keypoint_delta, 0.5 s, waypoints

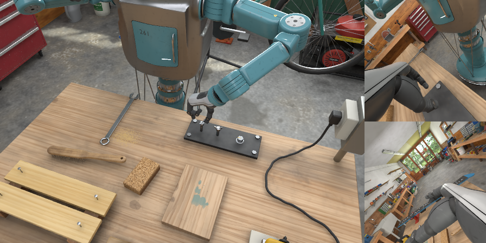R -226 270 729, 77 14 -63, -64 10 -76, 96, tips 15 -12 123, 21 106 124, 4 106 125. L 60 687 651, 0 100 0, 90 -1 -43, 22, tips 17 -19 126, 15 -68 126, 6 -43 74. Camera 1609, 0 74 68, 100 0 0

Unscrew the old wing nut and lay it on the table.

R500500500 L505481486492501503509501495t499491498i500501500m500500500
